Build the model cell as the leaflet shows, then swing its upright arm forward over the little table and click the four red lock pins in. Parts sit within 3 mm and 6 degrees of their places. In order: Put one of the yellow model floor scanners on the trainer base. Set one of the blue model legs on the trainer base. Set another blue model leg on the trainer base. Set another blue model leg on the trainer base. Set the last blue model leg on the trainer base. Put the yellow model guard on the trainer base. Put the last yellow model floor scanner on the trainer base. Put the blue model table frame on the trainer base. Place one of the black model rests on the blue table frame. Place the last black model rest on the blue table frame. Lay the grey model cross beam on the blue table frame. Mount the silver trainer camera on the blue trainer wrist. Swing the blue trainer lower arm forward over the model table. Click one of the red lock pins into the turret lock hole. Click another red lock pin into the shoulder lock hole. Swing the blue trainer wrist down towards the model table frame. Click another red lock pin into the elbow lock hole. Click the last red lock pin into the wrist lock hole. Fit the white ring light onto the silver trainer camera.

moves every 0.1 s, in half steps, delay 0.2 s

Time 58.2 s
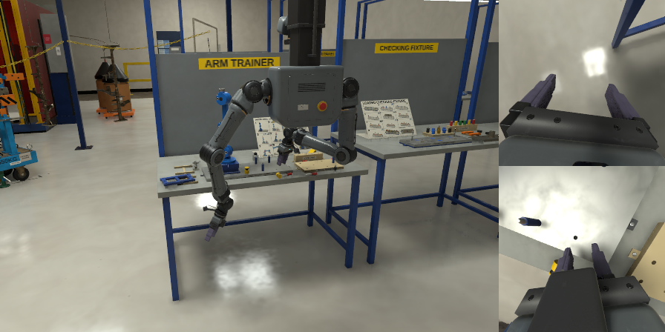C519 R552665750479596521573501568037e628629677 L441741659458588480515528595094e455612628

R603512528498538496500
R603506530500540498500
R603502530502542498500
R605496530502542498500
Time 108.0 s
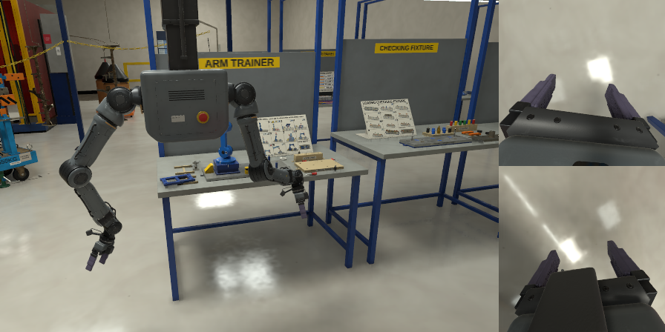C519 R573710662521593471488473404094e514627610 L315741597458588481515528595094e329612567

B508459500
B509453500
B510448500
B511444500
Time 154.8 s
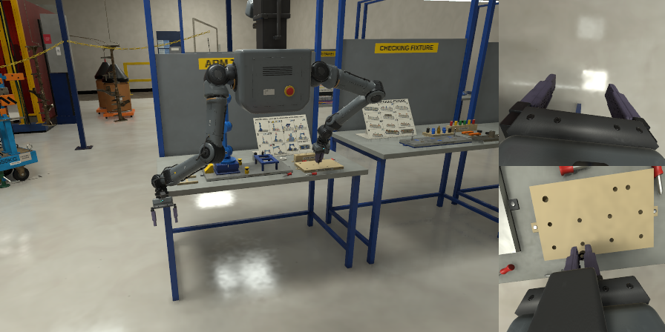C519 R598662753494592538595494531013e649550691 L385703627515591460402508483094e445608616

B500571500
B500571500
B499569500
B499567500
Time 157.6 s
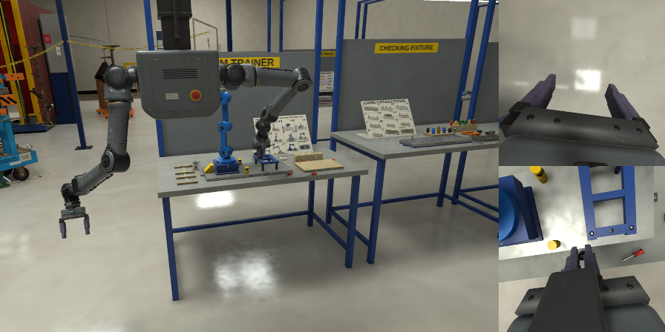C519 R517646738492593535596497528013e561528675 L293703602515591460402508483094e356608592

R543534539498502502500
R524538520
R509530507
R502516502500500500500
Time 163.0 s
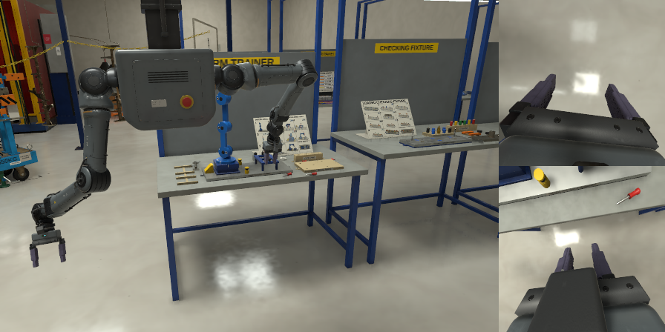C519 R522644696489594532595500531037e557523631 L293703542517591461403508478094e357608535

B502513562
B503515568
B504515572
B504515574
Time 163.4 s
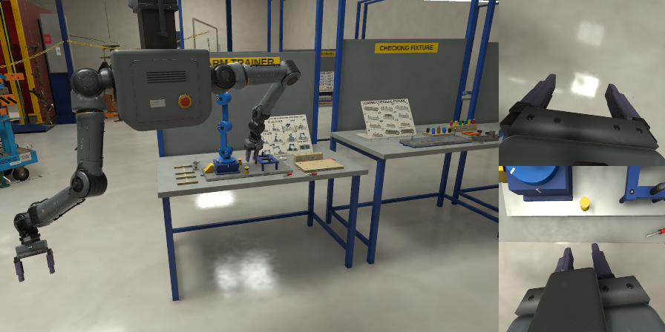C519 R491645711484594529588500548037e537523653 L294703517523591465409508460094e358608522

B504515574
B503515570
B503514564
B503512555
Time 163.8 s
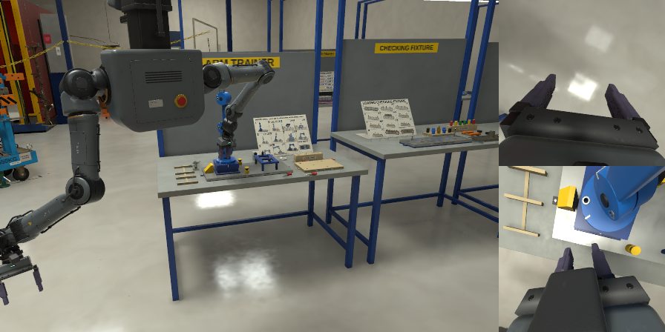C519 R450645721477594525575500566037e508523675 L302703489531591471420508441094e363608508

B503509545
B502507534
B501504522
B501501509
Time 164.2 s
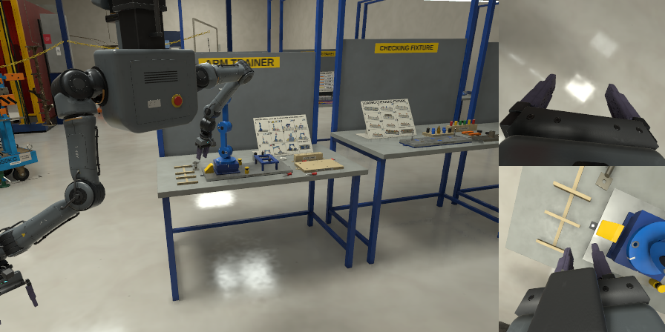C519 R423645723474594521564500576037e487523686 L309703471535591476429508430094e368608500

B509497501
B522492499
B537487500
B547484500
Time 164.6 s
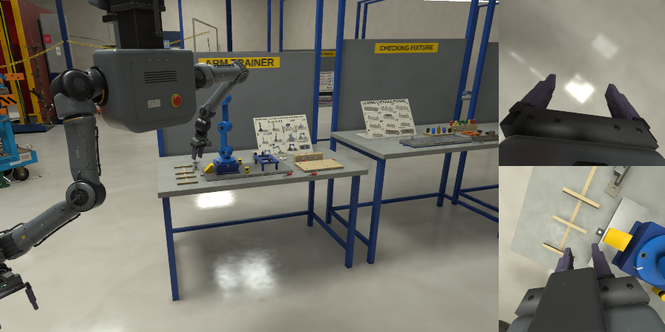C519 R419645726474594521563500577037e483523691 L309703472535590476430508429094e366608502

B551483500
B548484500
B540486500
B527490500
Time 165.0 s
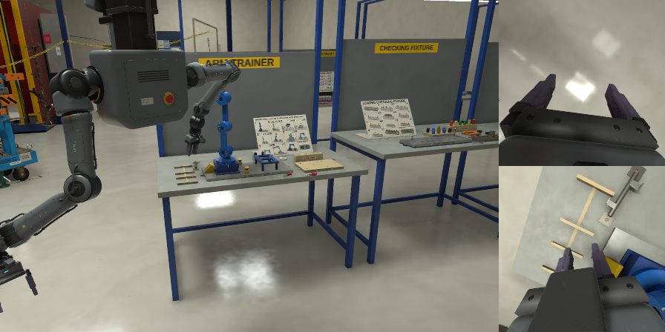C519 R406644746474594521563500577037e471523709 L296703493535591476430508429094e354608521

B511496500
hold
hold
hold
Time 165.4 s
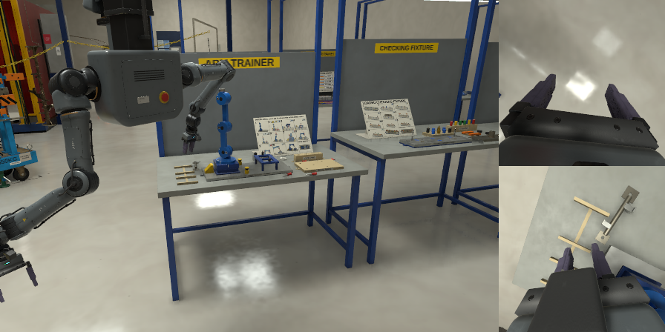C519 R402644752474594521563500577037e467523716 L292703499535591476430508429094e350608528

hold
hold
hold
hold
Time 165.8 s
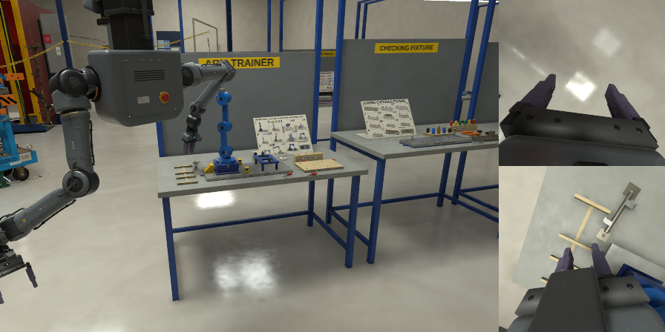C519 R402644752474594521563500577037e467523716 L293703499535591476430508429094e350608528

hold
R503504510
R506508522504504500500
R507512538514514503500
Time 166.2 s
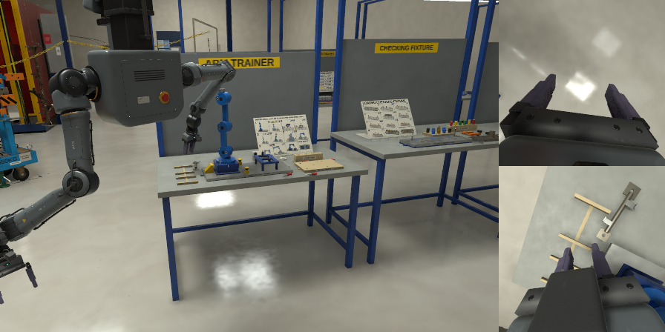C519 R403645753474594521563500578037e467524716 L293703499535591476430508429094e350608528

R508514552524522504500
R511518559533530507500
R511518563535536509500
R513522567525542512500
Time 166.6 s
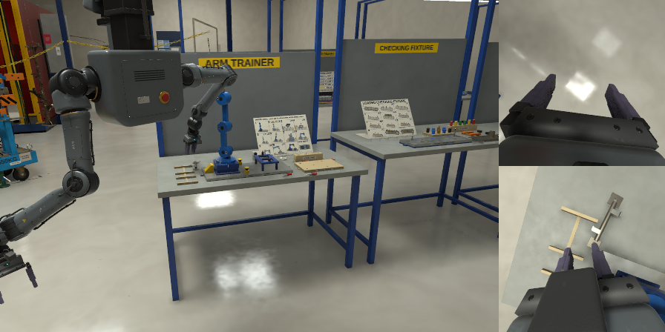C519 R404648763475588540574491566037e470531714 L293703499535591476430508429094e350608528

R514526573511544513500
R515534567489538511500
R513540557470532506500
R508542546462526503500
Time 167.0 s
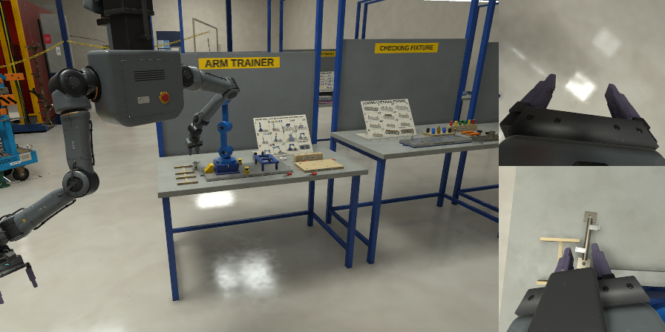C519 R407653776482582554590492542037e472545710 L293703499535591476430508429094e350608528

R500542530464520503500
R497536518478512502500
R499526510492504499500
R500514504498500498500
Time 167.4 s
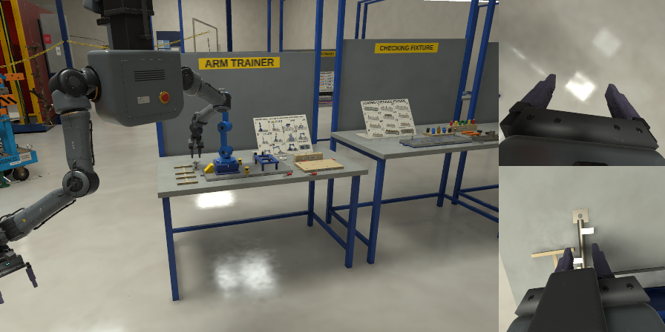C519 R408663786487593533597504526037e459565710 L293703499535591476430508429094e350608528

hold
hold
hold
hold
hold
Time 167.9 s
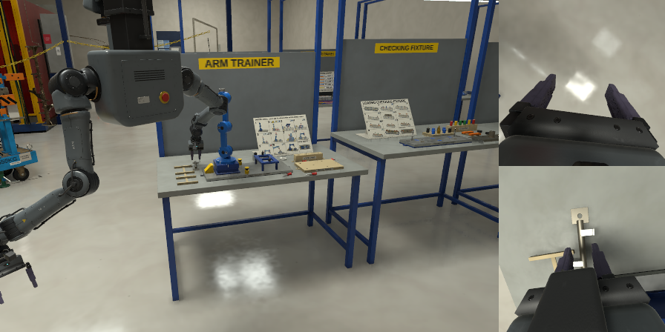C519 R408665786488594533597503526037e457566710 L293703499535591476430508429094e350608528

R502498500
R502498498
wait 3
R500498494500502500485
R499494486
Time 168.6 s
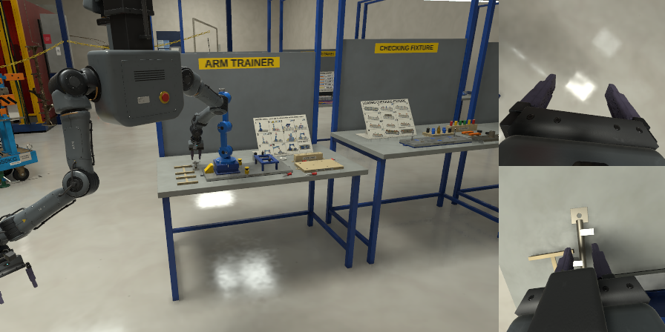C519 R408665786488594533597503526037e458566710 L293703499535591476430508429094e350608528

R498492480504508496500
R498494480507516493500
R497504488506512496500
R500512498502504498500
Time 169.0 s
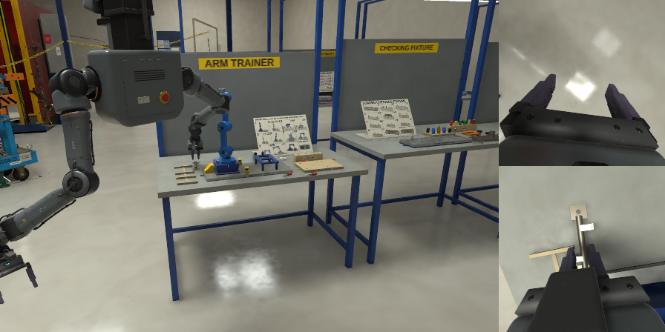C519 R408663782493593536598500519022e461565709 L293703499535591476430508429094e350608528

R500508504
R500502502
hold
hold
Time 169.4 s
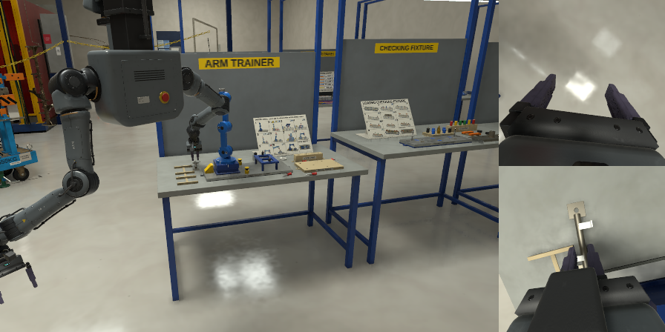C519 R408665782494593537598499517022e460566708 L293703499535591476430508429094e350608528

R498512504
R499526510
R497538514
R497542516
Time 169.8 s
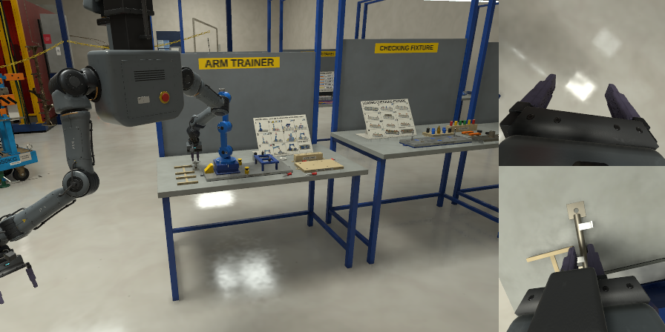C519 R408668783494593537598499517022e458569708 L293703499535591476430508429094e350608528

R497536514
R499528510
R498516506
hold
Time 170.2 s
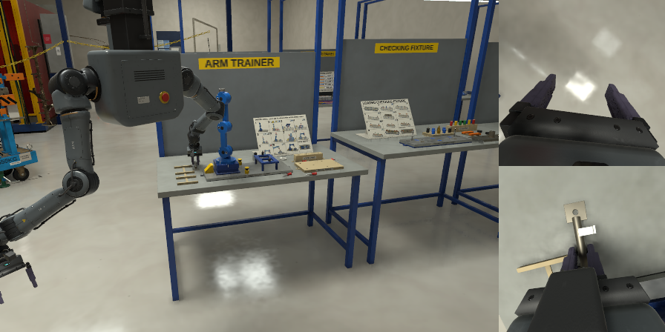C519 R407675786494593537598499518022e452574708 L293703499535591476430508429094e350608528

hold
R500500500500500500478
hold
hold
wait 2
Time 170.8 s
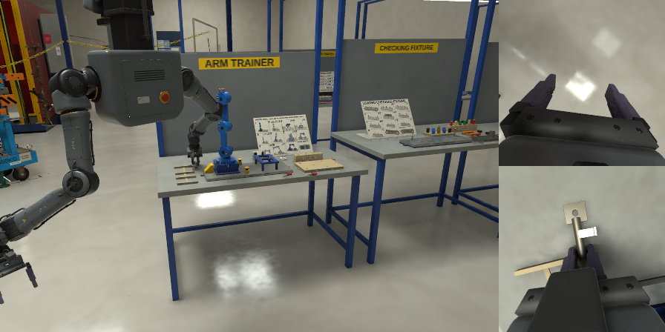C519 R407676786494593537598499518020e451574708 L293703499535591476430508429094e350608528

hold
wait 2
R500488500
R500472500502500500500
R498446496510498501500
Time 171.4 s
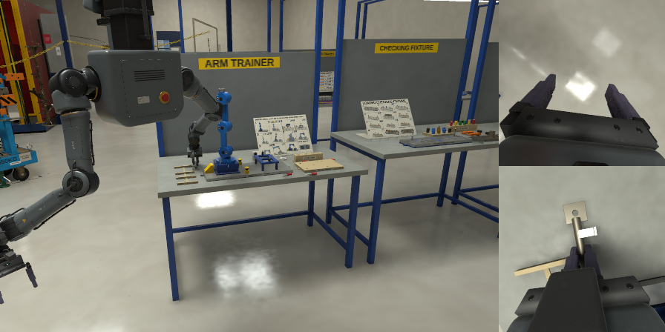C519 R407676786494593537598499518015e451574708 L293703499535591476430508429094e350608528

R491426485522496504500
R483424467539494505500e583430489
R472430448549490508500e572426492
R462436429543486509500e552432496
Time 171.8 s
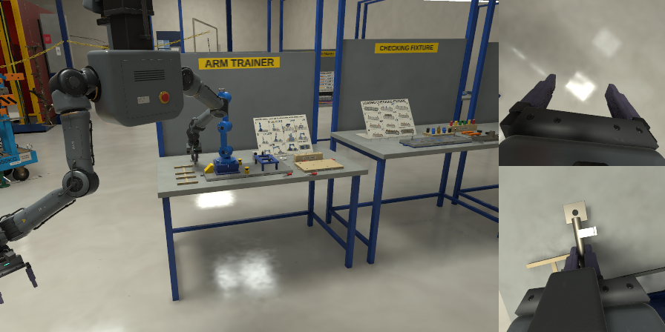C519 R406663784492587548598498519015e465563707 L293703499535591476430508429094e350608528

R461438417531486506500e530440504
R461444413506486502500e511434517
R463454409482484497500
R463458415472484496500
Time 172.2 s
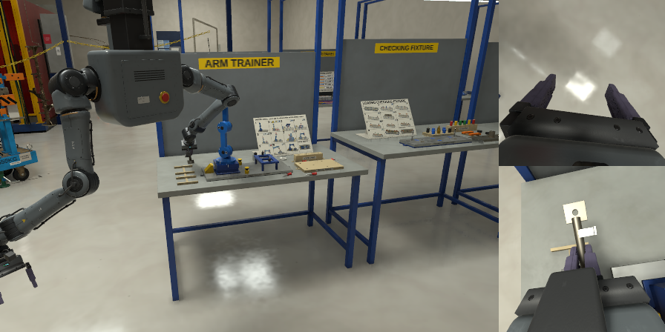C519 R399651770484572568596497527015e472552707 L293703498535591476430508429094e350608528

R470464422469486494500
R479474443477492494500
R489484467
R495492486
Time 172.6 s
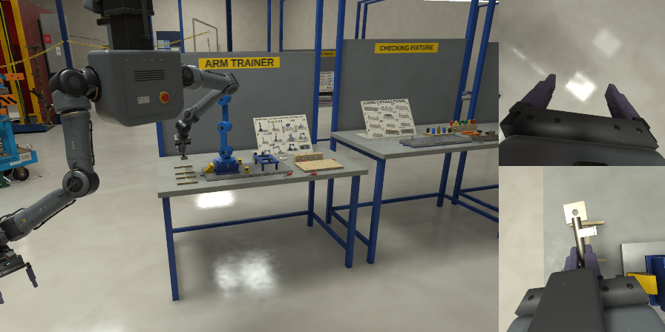C519 R391641749478584551592500539015e471537712 L293703499535591476430508429094e350608528

hold
R500498502498498500500
R500500500
R500500500500500500500
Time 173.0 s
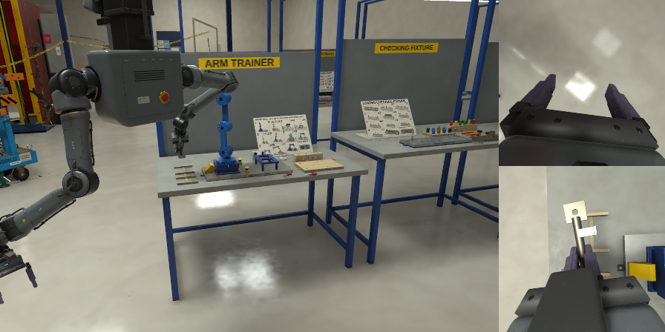C519 R390639746479585548592500539015e470536713 L293703499535591476430508429094e350608528

hold
B499500500
B494501500
B484501500
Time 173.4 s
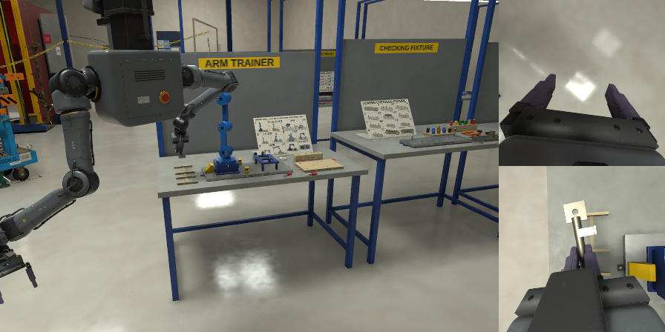C519 R390639746479585548592500539015e470537713 L293703499535591476430508429094e350608528

B472502500
B460503500
B451504501
B445505501
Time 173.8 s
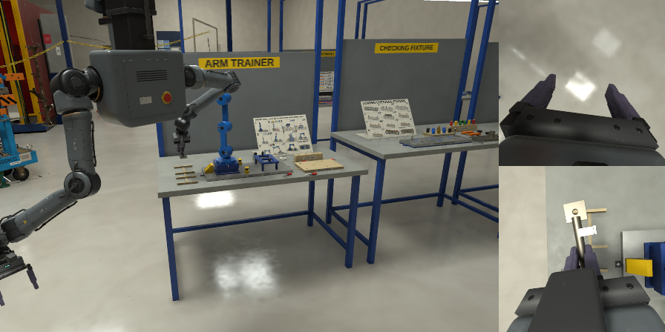C519 R396639741479585548592500539015e479537705 L299703493535591476430508429094e358608520

B440505501
B436505500
B435505500
B437505500
